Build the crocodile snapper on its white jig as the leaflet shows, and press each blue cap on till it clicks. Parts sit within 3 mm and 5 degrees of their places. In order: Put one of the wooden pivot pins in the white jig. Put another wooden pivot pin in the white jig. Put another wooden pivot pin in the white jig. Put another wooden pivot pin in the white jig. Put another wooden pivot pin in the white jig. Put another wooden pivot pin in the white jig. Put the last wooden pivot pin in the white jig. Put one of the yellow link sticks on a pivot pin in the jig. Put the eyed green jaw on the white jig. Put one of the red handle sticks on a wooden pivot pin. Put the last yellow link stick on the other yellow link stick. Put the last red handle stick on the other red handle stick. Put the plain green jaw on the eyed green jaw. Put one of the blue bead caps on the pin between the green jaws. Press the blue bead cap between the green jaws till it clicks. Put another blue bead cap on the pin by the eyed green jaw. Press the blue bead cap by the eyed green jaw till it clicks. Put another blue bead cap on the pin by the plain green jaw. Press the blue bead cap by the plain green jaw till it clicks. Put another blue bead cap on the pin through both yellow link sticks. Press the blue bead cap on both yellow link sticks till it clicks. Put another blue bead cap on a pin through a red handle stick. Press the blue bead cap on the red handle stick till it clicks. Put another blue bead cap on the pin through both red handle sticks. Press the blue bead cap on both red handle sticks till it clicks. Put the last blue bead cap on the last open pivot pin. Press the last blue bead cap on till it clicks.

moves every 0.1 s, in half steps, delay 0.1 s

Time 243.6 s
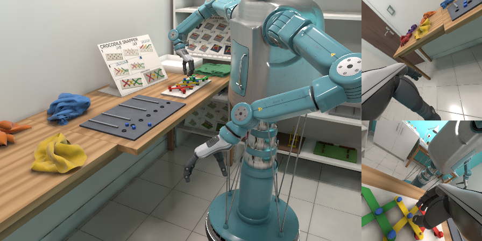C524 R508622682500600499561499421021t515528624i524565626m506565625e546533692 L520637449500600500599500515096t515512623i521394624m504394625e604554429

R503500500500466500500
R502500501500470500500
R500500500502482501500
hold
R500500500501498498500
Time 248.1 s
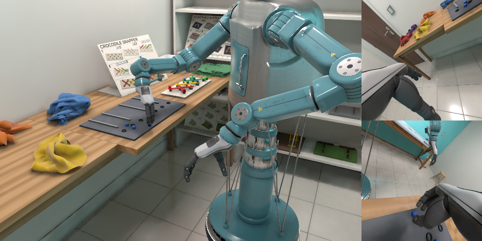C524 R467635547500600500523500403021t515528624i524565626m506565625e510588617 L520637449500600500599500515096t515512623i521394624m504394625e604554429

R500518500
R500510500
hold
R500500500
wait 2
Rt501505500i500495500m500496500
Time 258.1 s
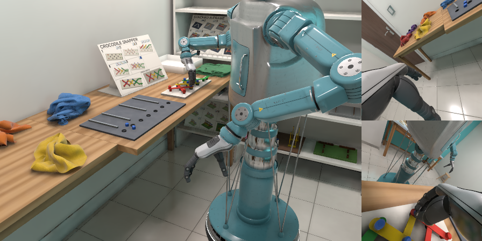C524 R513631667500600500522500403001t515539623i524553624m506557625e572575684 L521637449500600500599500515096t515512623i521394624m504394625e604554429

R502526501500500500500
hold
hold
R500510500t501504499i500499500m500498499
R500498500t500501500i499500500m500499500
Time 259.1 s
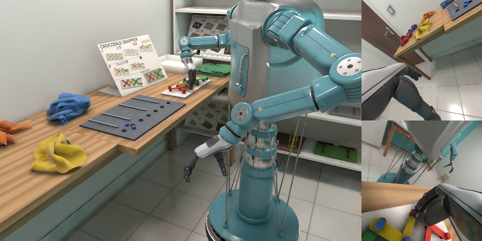C524 R513631668500600500523500403004t515537624i524554624m506558625e573575684 L520637449500600500599500515096t515512623i521394624m504394625e604554429

Ri501503500m500503500
Rt501499500i500502500
Rm500500499
Ri500501500m500499500
hold
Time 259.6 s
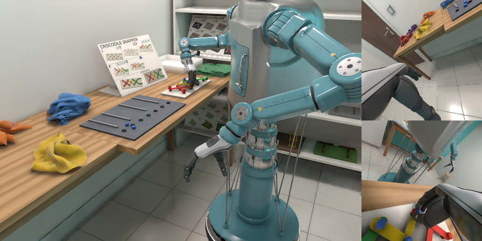C524 R513632668500600500523500403011t515533624i524558624m506561624e573575684 L520637449500600500599500515096t515512623i521394624m504394625e604554429

Rt500503501i500499501m500497501
Ri500498501m500496500
Rt500504500i500497501m500495500
Rt500499500i500495500m501500500
Rt500504499i499499499m500499499
Rt500509497i499498498m500497498
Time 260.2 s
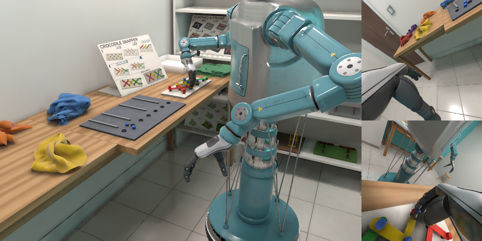C524 R513632667500600500522500403008t515533625i524555626m506559626e573575684 L520637449500600500599500515096t515512623i521394624m504394625e604554429

Rt501511497i499499499m500496498
Ri499497499
Rt500508498
R500496500
R500494500
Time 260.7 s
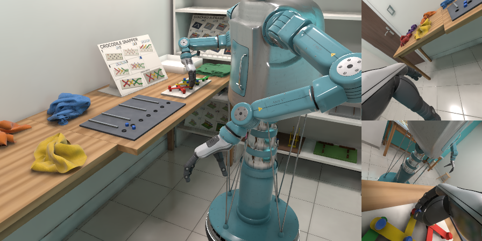C524 R513632668500600500522500403007t516536624i524557625m507559625e573575684 L520637449500600500599500515096t515512623i521394624m504394625e604554429

Rm499495498
hold
hold
hold
R500504500t500505498i500498499m500497499
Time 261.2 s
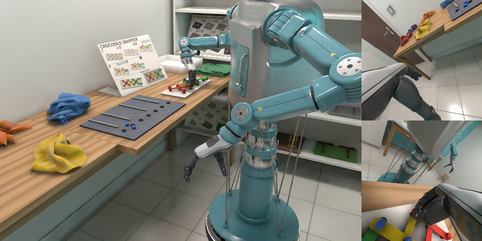C524 R513631668500600500522500403006t515536624i524557625m506559625e573575684 L520637449500600500599500515096t515512623i521394624m504394625e604554429

R500506500t500501500i500499500m500499500
R500506500t500499500i500501500m500501500
Rt500499500i500502500m500502500
Rt500498500i500503500m500503500
Rt500497500i500503500m500503500
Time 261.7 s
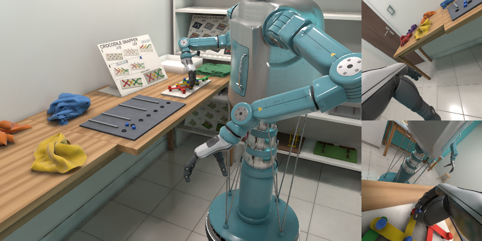C524 R513632668500600500523500403010t515534625i524558625m506561625e573575684 L520637449500600500599500515096t515512623i521394624m504394625e604554429

Rt500494500i500506500m500505500
R498498499m500503500
R500486500i500504500
R498472496
R491462480m501500500
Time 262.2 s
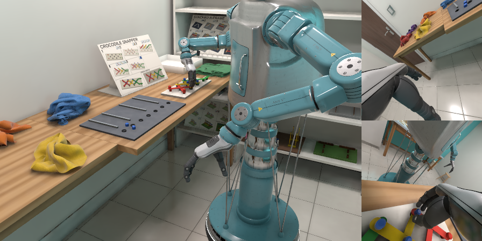C524 R513630668500600500522500403021t515528625i524565625m506565625e573574684 L520637449500600500599500515096t515512623i521394624m504394625e604554429

R480462458500504500500
R466468434500506500500e476496504
R458476415500508500500
R453486405500510500500
R451492401500512500500
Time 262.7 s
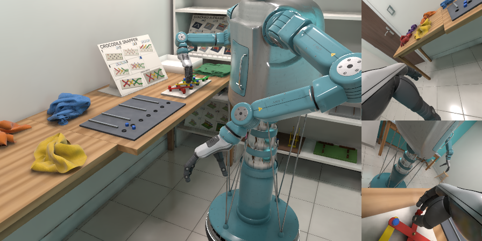C524 R506622652500600501518500402022t515528625i524565625m507565625e565574684 L520637449500600500599500515096t515512623i521394624m504394625e604554429

R451496399497512500500
R449498397499512502500
R449500397499514502500
R449500397499514502500
R449500397497514500500
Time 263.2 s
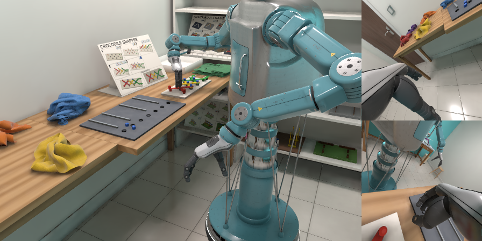C524 R493622626501600501507501400022t515528625i524565625m507565625e549581678 L520637449500600500599500515096t515512623i521394624m504394625e604554429

R449500397499514502500
R449500397499514502500
R451500399499514502500e442540425
R451500399499514502500
R451500399499514502500
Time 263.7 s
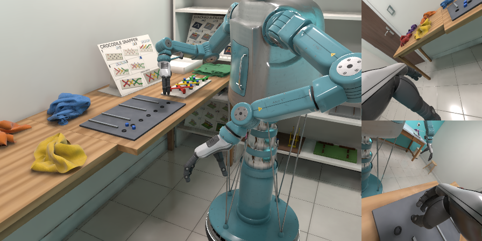C524 R480622599501600500494500400022t515528625i524565625m507565625e533591660 L520637449500600500599500515096t515512623i521394624m504394625e604554429

R451500399499512502500
R451500399499512502500
R451500399499514502500
R451500399499514502500
R450502400500512503500
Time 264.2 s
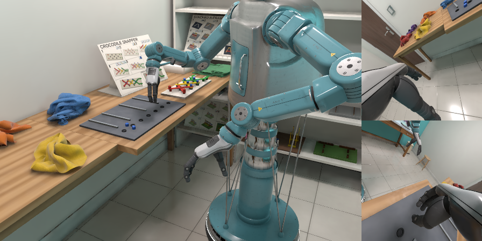C524 R467622573501600500482500402022t515528625i524565625m507565625e519593638 L520637449500600500599500515096t515512623i521394624m504394625e604554429

R450504400500512503500
R454508404499510502500
R456512411499510502500e464472427
R464518424499508502500e469472439
R469524439499506502500
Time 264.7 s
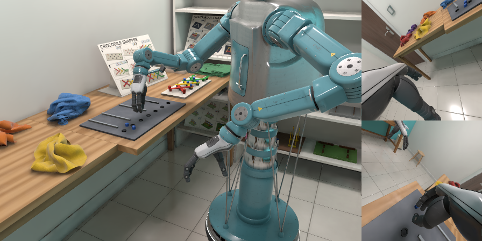C524 R455624548500600500473500404022t515528625i524565625m507565625e510587617 L520637449500600500599500515096t515512623i521394624m504394625e604554429

R479528460
R486526476500502500500
R495518491500502500500
hold
hold
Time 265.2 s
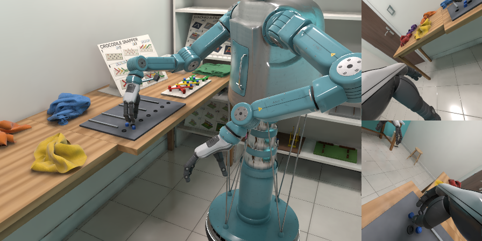C524 R451629540501600500471500404022t515528625i524565625m507565625e508585611 L520637449500600500599500515096t515512623i521394624m504394625e604554429

hold
R500512500
R500524500
R500532500
R500532500
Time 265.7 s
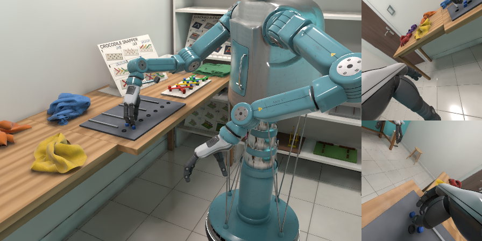C524 R451632540500600500471500404022t515528625i524565625m507565625e509586610 L520637449500600500599500515096t515512623i521394624m504394625e604554429

R500526500
R500518500
hold
hold
R500500500
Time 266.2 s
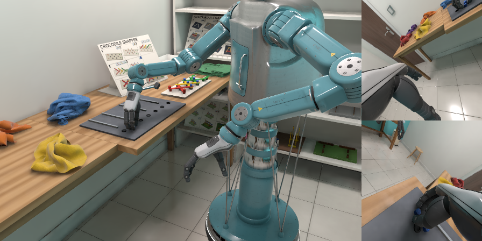C524 R451637540500600500471500404022t515528625i524565625m507565625e510587609 L520637449500600500599500515096t515512623i521394624m504394625e604554429

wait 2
Rt500506500i500495500m500495500
hold
Rt500506500i500495500m500494500
Rt500505500i500495500m500494500
Rt500505500i500495500m500494500
Rt500500499i500497500m500499500
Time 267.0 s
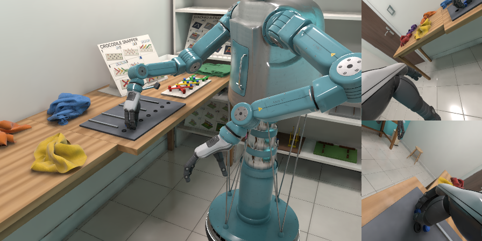C524 R451637540500600500471500404009t515534625i524559626m507558626e510587609 L520637449500600500599500515096t515512623i521394624m504394625e604554429

Rt500505498i499499499m499498498
Rt501510496i499497498m499496497
R500494500t501510497
R500480500
R504462508t500508498
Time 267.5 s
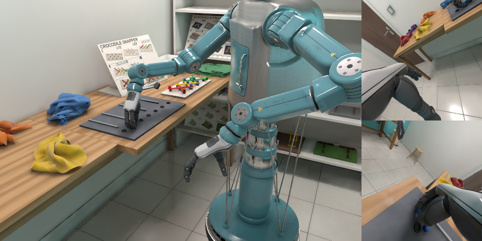C524 R451636540500600500471500404007t516536624i524558625m506557625e510586610 L520637449500600500599500515096t515512623i521394624m504394625e604554429

R508450522
R518450548
R529458575500500500500
R537472594
R541482605
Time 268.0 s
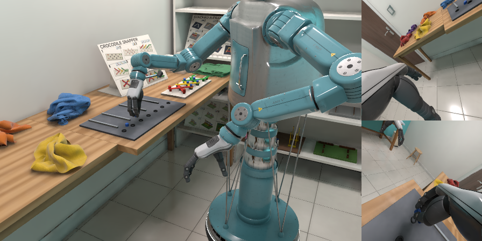C524 R456625552499600500471500404007t516536624i524558625m506557625e513590626 L520637449500600500599500515096t515512623i521394624m504394625e604554429

R544492608
R543498609
R543500609
R543502609
R543502609
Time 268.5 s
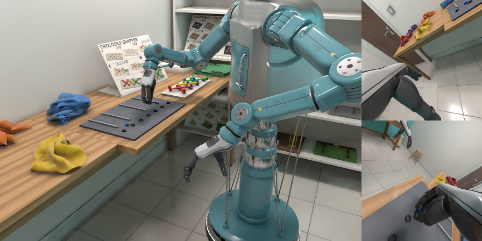C524 R467623580499600500471499404007t516536624i524558625m506557625e525592651 L520637449500600500599500515096t515512623i521394624m504394625e604554429

R542502611
R541502608
R541502608
R541502608
R543500609
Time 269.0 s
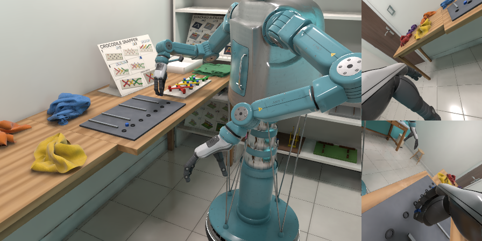C524 R478623608500600500471500404007t516536624i524558625m506557625e542583673 L520637449500600500599500515096t515512623i521394624m504394625e604554429

R543500609
R541500608e570446554
R541502608e568454540
R541504608e568466527
R543504606
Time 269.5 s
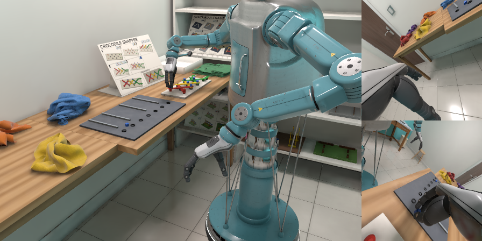C524 R489623637499600499471499404007t516536624i524558625m506557625e561571686 L520637449500600500599500515096t515512623i521394624m504394625e604554429

R541508602
R537512591
R531516576t499507498i499496499m500497499
R522520556
R512526533
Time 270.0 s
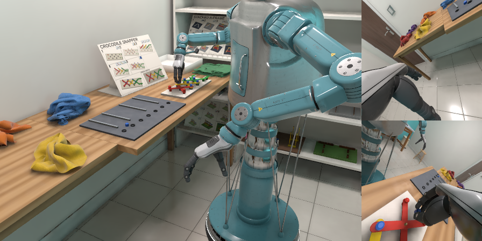C524 R498625660499600499471499404007t515536624i524558625m506557625e572570686 L520637449500600500599500515096t515512623i521394624m504394625e604554429

R506524515
hold
hold
hold
R500504500
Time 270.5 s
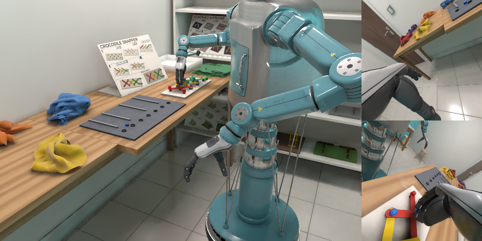C524 R499629663500600500471500404007t515536624i524558625m506558625e572571686 L520637449500600500599500515096t515512623i521394624m504394625e604554429

R500508500500502500500
R500510500
R500512500
R500510500
R500508500
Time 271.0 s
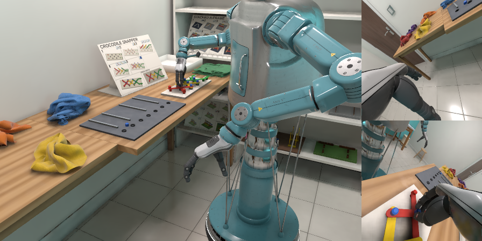C524 R499631663500600500470500405007t515536624i524558625m506558625e572572685 L520637449500600500599500515096t515512623i521394624m504394625e604554429

hold
R500502500
hold
hold
hold
Rt500504499i499498499m500498499
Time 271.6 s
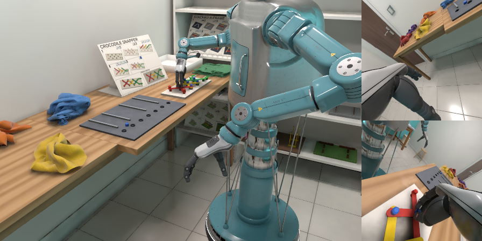C524 R499632663500600500470500405007t515536624i524558625m506558625e572572685 L520637449500600500599500515096t515512623i521394624m504394625e604554429

Rt501500500i500499500m500499500
Rt500499500i500501500m500501500
Rt500499500i500502500m500502500
Rt500498500i500503500m500503500
hold
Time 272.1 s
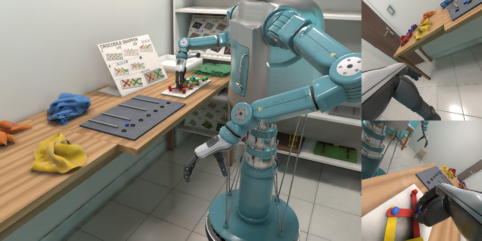C524 R499632663500600500470500405011t515533625i524560625m506560626e572572685 L520637449500600500599500515096t515512623i521394624m504394625e604554429

Rm500502500
hold
R500496500
R500490500
R500490500
R498494499
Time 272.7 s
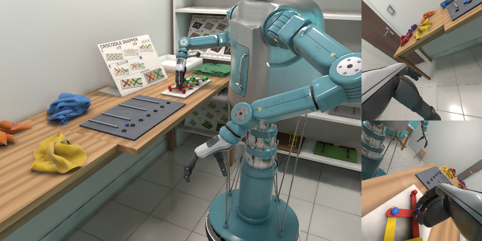C524 R499631663500600500470500405014t515532625i524562625m506562626e572572685 L520637449500600500599500515096t515512623i521394624m504394625e604554429

hold
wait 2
Rt500506500i500495500m500494500
hold
Rt500506500i500494500m500494500
Rt500502500i500494500m500494500
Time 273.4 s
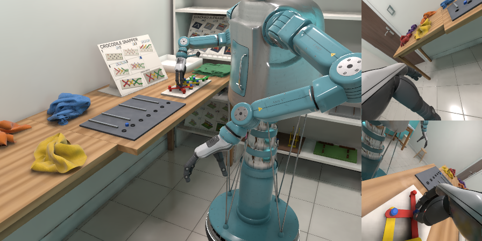C524 R499630663500600500470500405006t515536625i524558626m506557626e572572685 L520637449500600500599500515096t515512623i521394624m504394625e604554429

Rt500500499i500494499m500499499
Rt501508498i499497499m500496498
Rt501510497i499498498
Ri499498499
R502506501t500507498m500495498
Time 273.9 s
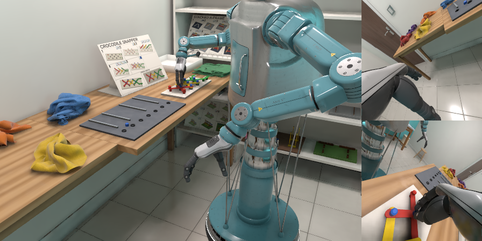C524 R499630663500600500470500405001t515538625i524554625m507555626e572572685 L520637449500600500599500515096t515512623i521394624m504394625e604554429

R502514501498500499500i499497499
R502522501
R503528503
R503530503t501508497i499498499m499496498
hold
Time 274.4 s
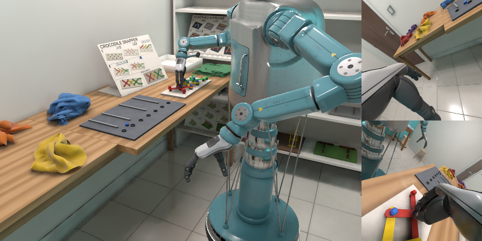C524 R499631663499600499470499405001t515537625i524554625m507555626e572572685 L521637449500600500599500515096t515512623i521394624m504394625e604554429

hold
hold
hold
hold
R503512503t501507499m500497499
